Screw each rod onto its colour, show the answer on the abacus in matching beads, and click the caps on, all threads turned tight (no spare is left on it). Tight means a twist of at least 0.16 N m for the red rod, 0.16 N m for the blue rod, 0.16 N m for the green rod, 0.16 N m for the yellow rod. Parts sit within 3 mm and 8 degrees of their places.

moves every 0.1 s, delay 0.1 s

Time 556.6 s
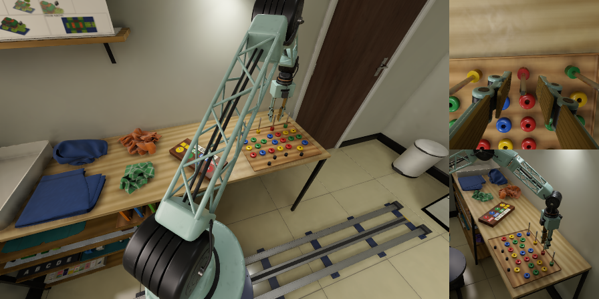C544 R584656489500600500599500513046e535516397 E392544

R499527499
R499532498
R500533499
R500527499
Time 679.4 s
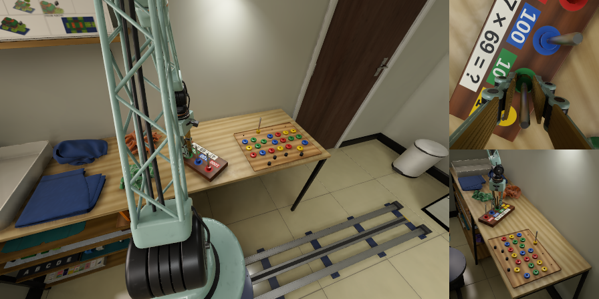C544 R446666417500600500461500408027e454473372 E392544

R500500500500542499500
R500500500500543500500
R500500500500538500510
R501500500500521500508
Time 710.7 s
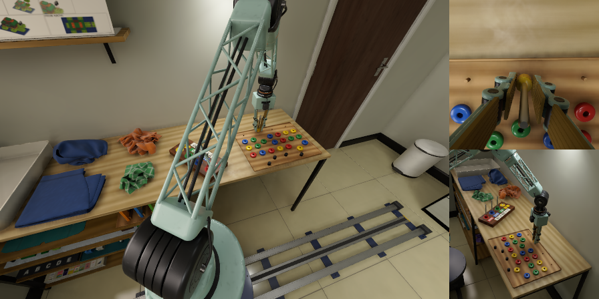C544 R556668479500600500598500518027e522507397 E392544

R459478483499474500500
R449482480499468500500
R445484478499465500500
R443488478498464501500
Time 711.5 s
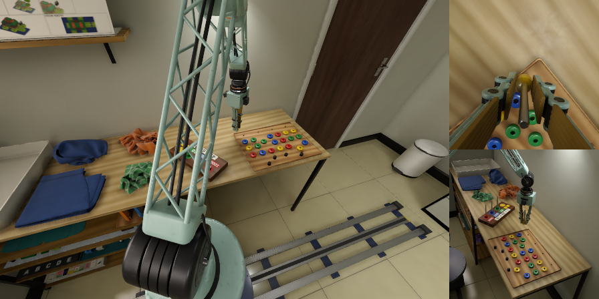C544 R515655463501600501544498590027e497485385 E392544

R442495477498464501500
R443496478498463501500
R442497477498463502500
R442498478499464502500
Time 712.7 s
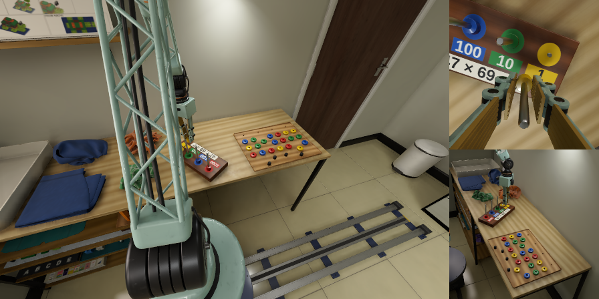C544 R443655434502600500408502539027e455472371 E392544

R468513488499471502500
R480512492499479502500
R489509496499488502500
R496505499499495502500
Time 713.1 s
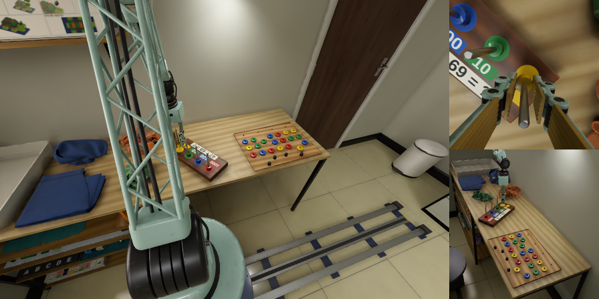C544 R431660430501600500400501503027e446473371 E392544

hold
R500500501
hold
hold
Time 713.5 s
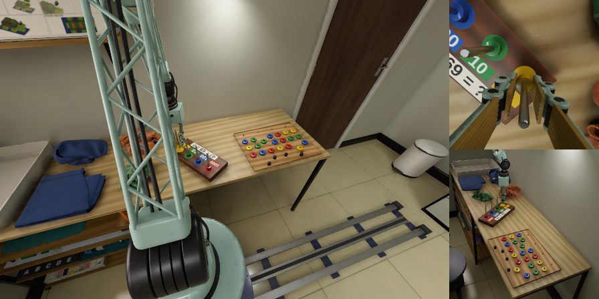C544 R431661430500600500400500501027e446474372 E392544

hold
R500503500
R500507500
R500509500
R500507500
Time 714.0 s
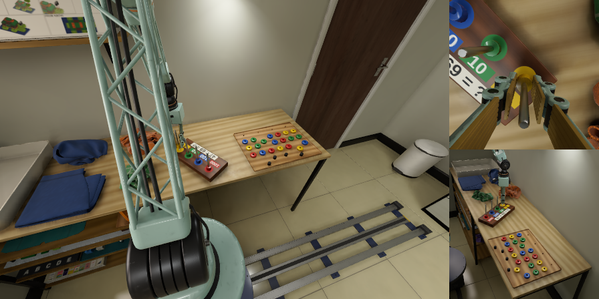C544 R431662430500600499400500501027e445475374 E392544

R500503500501499500500
R500501500
hold
hold
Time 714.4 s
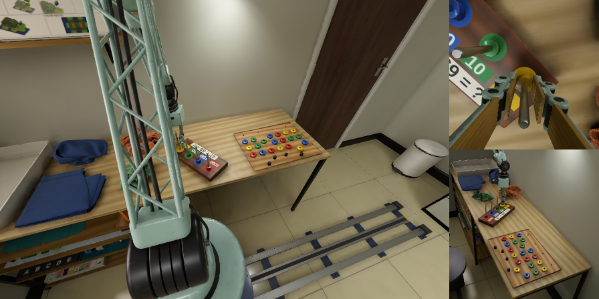C544 R431664430500600500400500500027e445476375 E392544

R500502500
R500504500
R500505500
R500504500500503500500
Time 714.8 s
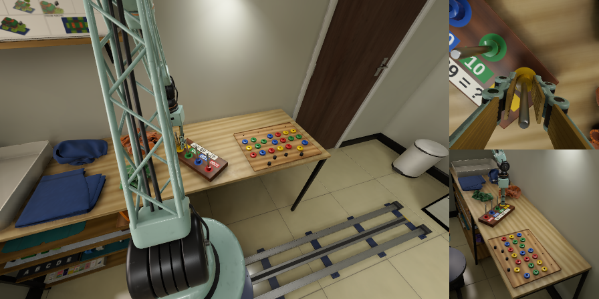C544 R431665429500600500400500500027e445477375 E392544

R500502500500518500500
R500502500500534500500
R500502500500541500500
R500502500500542500500
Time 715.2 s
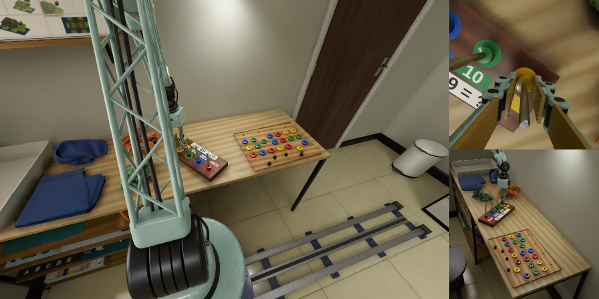C544 R431666430500600500403500525027e445477376 E392544

R500502500500543500500
R500502500500544500500
R500502500500543500500
R500502500500543500500
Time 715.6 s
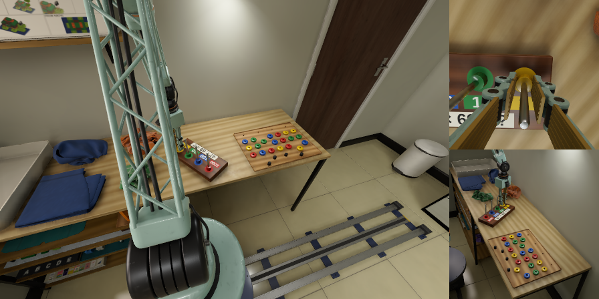C544 R431666430500600500436500576027e445477376 E392544

R500502500500543500500
R500502500500544500500
R500502500500543500500
R500502500500543500500
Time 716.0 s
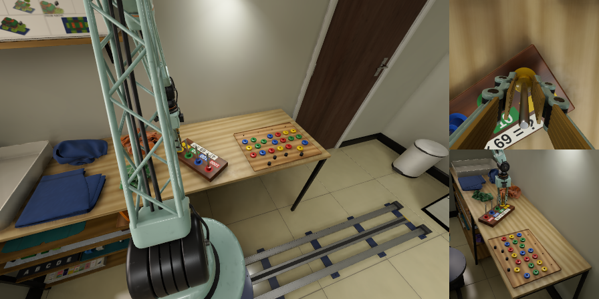C544 R431666430500600500493500600027e444477376 E392544

R500502500500543500500
R500502500500543501500
R500502500500543501500
R500502500500543500500
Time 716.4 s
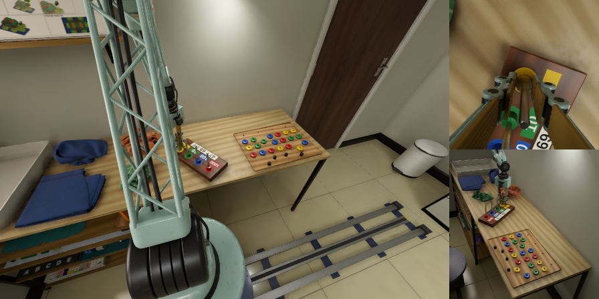C544 R431666429500600500552500585027e445477376 E392544

R500502501500544499500
R500502501500543500500
R500502500500543501500
R500501500500543501500
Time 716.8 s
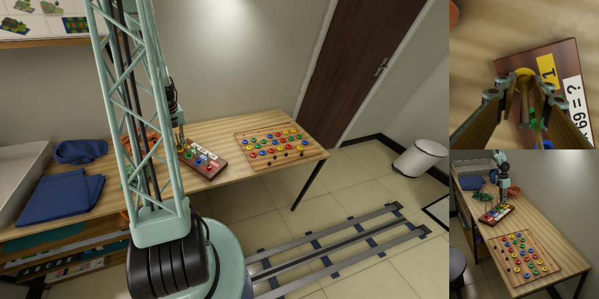C544 R431666430501600500592499539026e444477376 E392544

R500501500500544500500
R500501500500543499500
R500501500500543500500
R500501500500543500500
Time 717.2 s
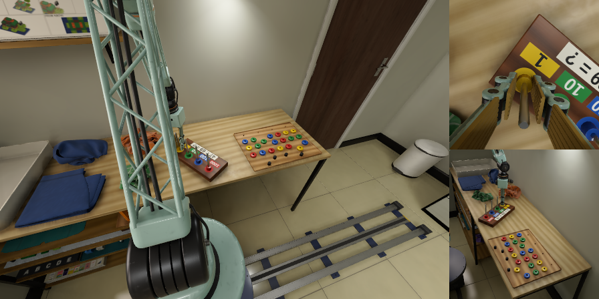C544 R431666429500600500597500477026e444477376 E392544

R500501500500543500500
R500501500500543500500
R500501500500543500500
R500501500500542500500
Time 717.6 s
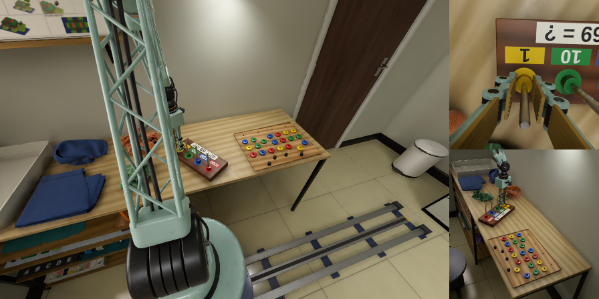C544 R431666429501600500565500424026e444477376 E392544

R500501500500542500500
R500501500500543501500
R500501500500543501500
R500501500500543500500
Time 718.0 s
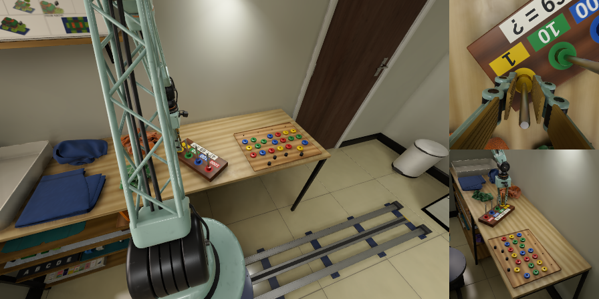C544 R431666429500600500508500400026e445477376 E392544

R500501500500542499500
R500501500500542499500
R500501500500542500500
R500501500500543501500
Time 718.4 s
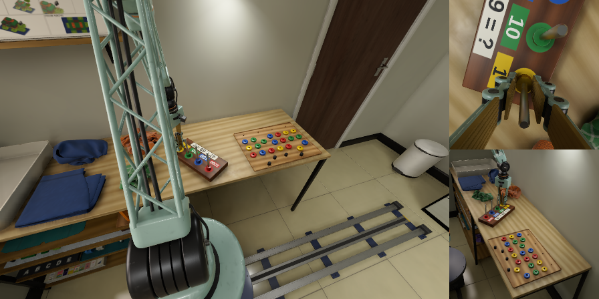C544 R431666430501600500448500414026e444477376 E392544

R500501500500538500510
R500501500500522500509
hold
hold
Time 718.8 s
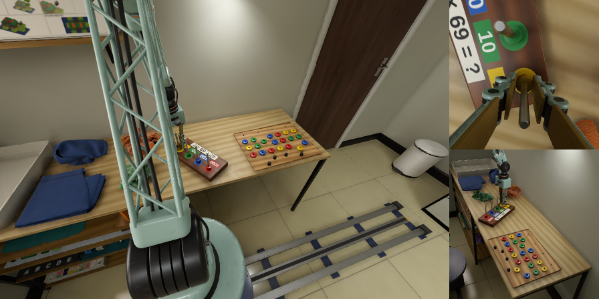C544 R431666430500600500413500450026e444477376 E392544

hold
hold
hold
hold
R500500500500483500500
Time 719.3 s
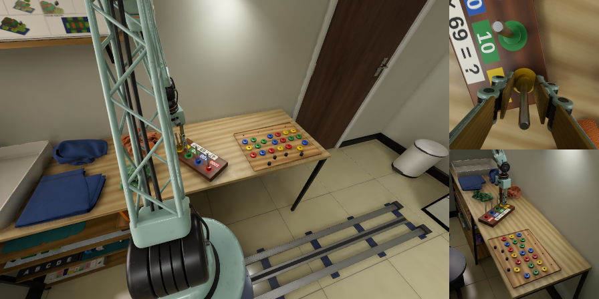C544 R431666429500600500413500450035e444478376 E392544

R500500500500466500500
R500500500500458500500
R500500500500457500500
R500500500500457500500
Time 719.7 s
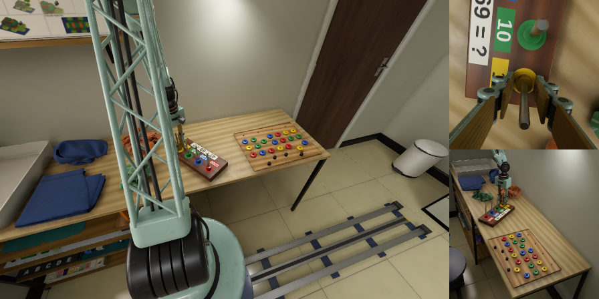C544 R431666429500600500445500416035e444478376 E392544

R500500500500458500500
R500500500500458500500
R500500500500458500500
R500500500500458500500
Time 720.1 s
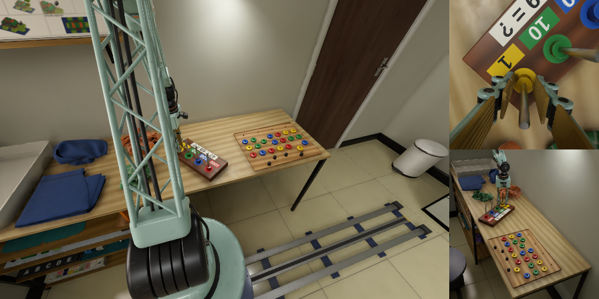C544 R431666429500600500505500400035e444477376 E392544

R500499500500458500500
R500499500500458500500
R500500500500457500500
R501501500500458500500
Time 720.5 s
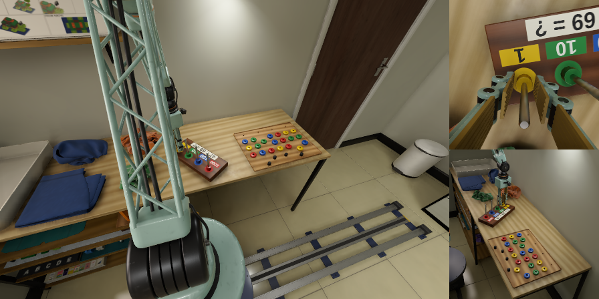C544 R431666429500600500562500422035e444477376 E392544

R501500500500458500500
R500500500500458500500
R500500500499458500500
R500500500499458500500
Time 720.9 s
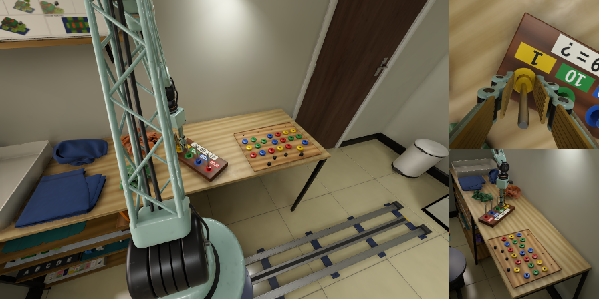C544 R431666429500600500596500473035e445477376 E392544

R500500500500457500500
R500500500500457500500
R500500500500458500500
R500499500500458500500
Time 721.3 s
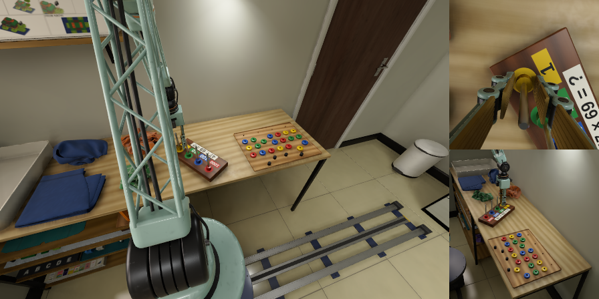C544 R431666429500600500594500534035e445477376 E392544

R500499500500458500500
R500500500500458500500
R500501500500458500500
R500500500500458500500
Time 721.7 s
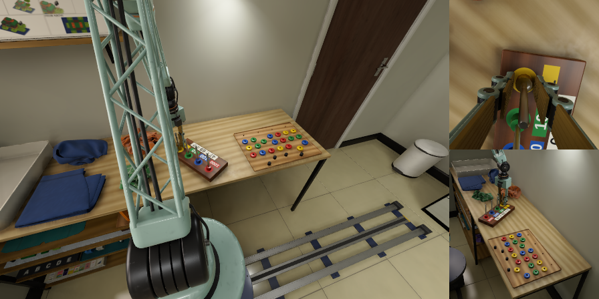C544 R431666429500600500556500583035e445477376 E392544

R500500500500458500500
R500500500500458500500
R500500500500458500500
R500499500500458500500
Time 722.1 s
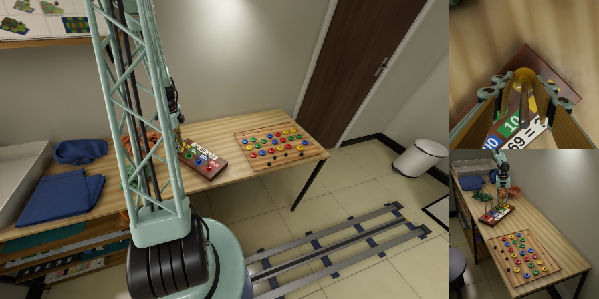C544 R431666429500600500498500600035e445477376 E392544

R500499500500458500500
R500500500500457500500
R500500500500457500500
R500500500500458500500
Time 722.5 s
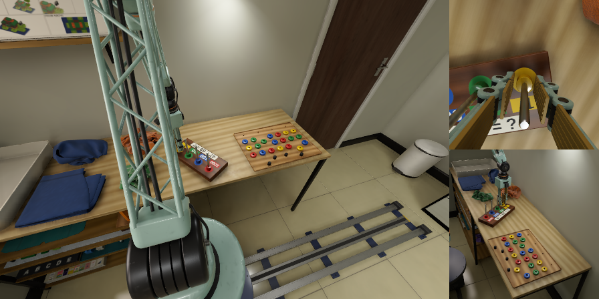C544 R431666429500600500440500580035e444477376 E392544

R500500500500458500500
R500500500500458500500
R500500500500463500500
R500500500500469500484
